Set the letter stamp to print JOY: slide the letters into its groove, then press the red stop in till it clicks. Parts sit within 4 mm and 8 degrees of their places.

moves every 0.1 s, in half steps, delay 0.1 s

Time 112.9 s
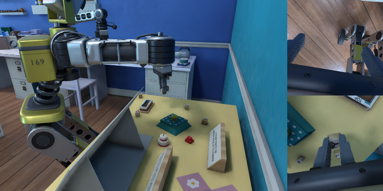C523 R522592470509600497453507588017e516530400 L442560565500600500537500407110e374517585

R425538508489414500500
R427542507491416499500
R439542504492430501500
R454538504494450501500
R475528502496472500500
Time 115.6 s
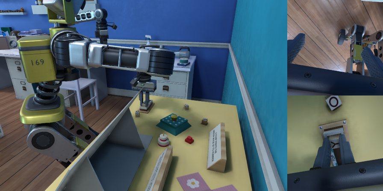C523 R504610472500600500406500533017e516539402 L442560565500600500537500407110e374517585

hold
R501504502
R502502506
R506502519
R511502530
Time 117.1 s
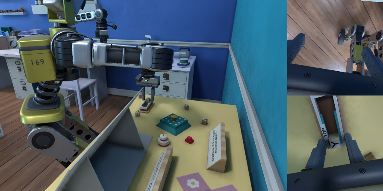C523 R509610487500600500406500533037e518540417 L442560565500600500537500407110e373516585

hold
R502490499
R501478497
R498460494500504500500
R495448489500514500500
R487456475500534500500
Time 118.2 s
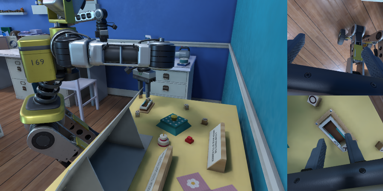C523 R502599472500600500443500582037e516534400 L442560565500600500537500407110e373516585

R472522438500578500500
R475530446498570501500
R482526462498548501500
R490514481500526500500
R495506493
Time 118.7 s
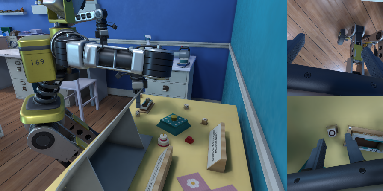C523 R496605458500600500499500600037e513538389 L442560565500600500537500407110e373516585

hold
hold
hold
R502504499
R502510499
R500520500
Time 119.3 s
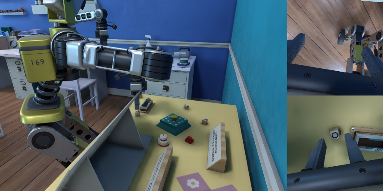C523 R496606458500600500501500600037e513539389 L442560565500600500537500407110e374516585

R501526502
R501530502
R500530500
R499522498
R500512500
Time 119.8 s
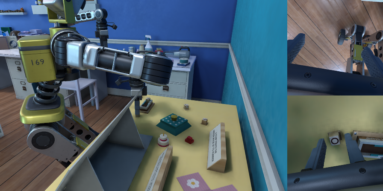C523 R496613458500600500501500600037e513542389 L442560565500600500537500407110e374516585

hold
hold
R500500500500500500463
hold
hold
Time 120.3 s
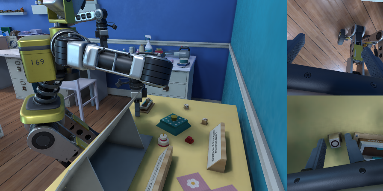C523 R496614458500600500501500600018e513543389 L442560565500600500537500407110e373516585

hold
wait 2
R500488500500502500500
R503472501500508500500
R505450507499526498500
R507440512498550496500e507472512
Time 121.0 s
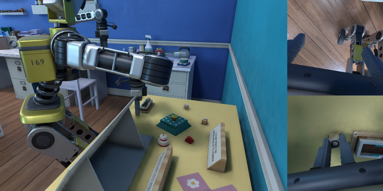C523 R496611458500600500503500600017e513542389 L442560565500600500537500407110e374516585

R510454519500572496500e509478520
R512478523500586496500e509492527
R515494524501592493500
R515498524503594492500
R513500525503594492500
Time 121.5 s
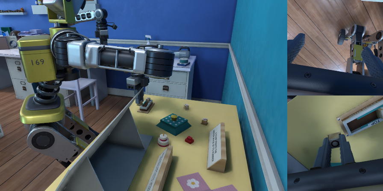C523 R499601464505600498572497570017e515539396 L442560565500600500537500407110e374516585

R515502524505594491500
R515502524505594491500
R514500522507592491500e505506526
R510504519508580492500
R509508516506562493500
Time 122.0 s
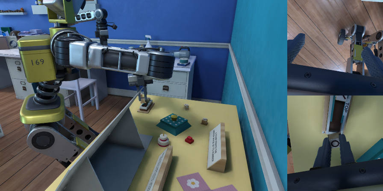C523 R503602470511599496599489490017e516541403 L442560565500600500537500407110e373516585

R506514508503536497500
R502516504502514499500
hold
R500504500
hold
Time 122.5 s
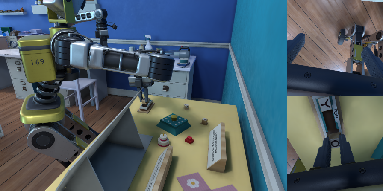C523 R504605472512599496594487467017e516544405 L442560565500600500537500407110e373516585

hold
hold
R500504500
R500508500
R500510500
R500508500
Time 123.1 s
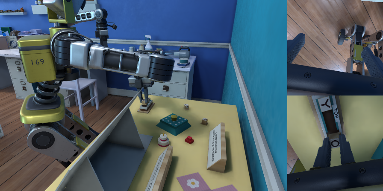C523 R504606472512599496594487467017e516545405 L442560565500600500537500407110e373516585

R498508501
R496508502
R498508501503500507500
R502508499504500516500
R504508498504500516500
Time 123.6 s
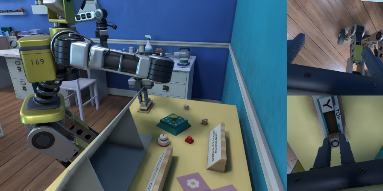C523 R504608472508600497594491467017e516546403 L442560565500600500537500407110e373516585

R502508499505500513500
R500508500
R500508500502500504500
hold
R500504500
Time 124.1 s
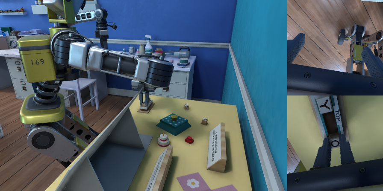C523 R504610472500600500594500467017e515547401 L442560565500600500537500407110e373516585

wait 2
R502504504
R505502511
R508502523
R510502533
R512502538
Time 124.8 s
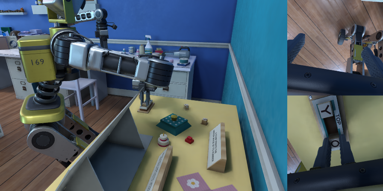C523 R505610475500600500594500467017e516548405 L442560565500600500537500407110e373516585

R514502538
R509502527
R506502515
hold
R501502502500500500520
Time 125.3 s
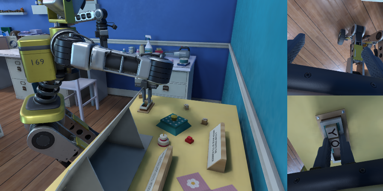C523 R508610482500600500594500467017e516548411 L442560565500600500537500407110e373516585

hold
hold
hold
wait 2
R500490500
R502476499
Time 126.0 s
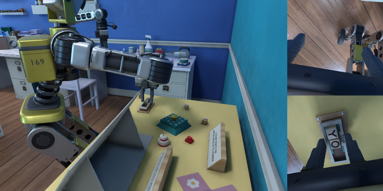C523 R507610482500600500594500467037e516548411 L442560565500600500537500407110e373516585

R506450499500494500500e506468498
R514432498500482500500
R535442496500458500500
R555464492500434500500
R567482489500420500500
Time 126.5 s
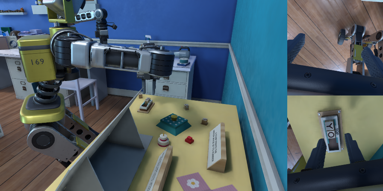C523 R513597481500600500599500489037e517540409 L442560565500600500537500407110e373516585

R571494489500412500500
R573500488500410500500
R573500488499410498500
R573500488501410497500e502486506
R574500490502410499500
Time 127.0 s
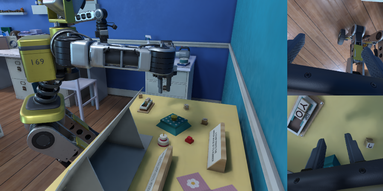C523 R533595478500600500576500565037e517538408 L442560565500600500537500407110e373516585

R574502490500410500500
R571510489499410498500
R567530489499414498500
R561546491502422499500
R543544495502444499500
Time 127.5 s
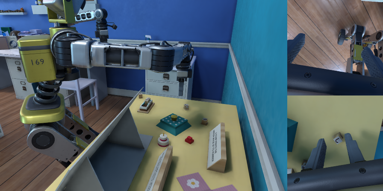C523 R552599475499600500504500600037e517540413 L442560565500600500537500407110e373516585

R524530496499470498500
R510516498499488498500
hold
hold
hold
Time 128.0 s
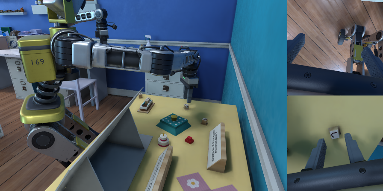C523 R557605474500600500483500599037e517542415 L442560565500600500537500407110e373516585

R500504500500498500500
R500510500
R500518500
R498526501
R497532499
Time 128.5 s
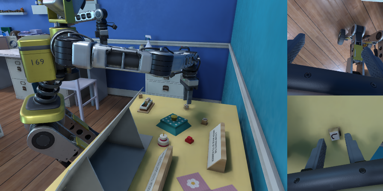C523 R557609474500600500482500598037e517544415 L442560565500600500537500407110e373516585

R499530498
R502520499
R501512502e499500503
R500506500e500496500
hold
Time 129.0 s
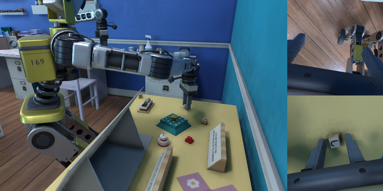C523 R557614474500600500482500598037e517546416 L442560565500600500537500407110e373516585

hold
R500500500500500500463
hold
hold
hold
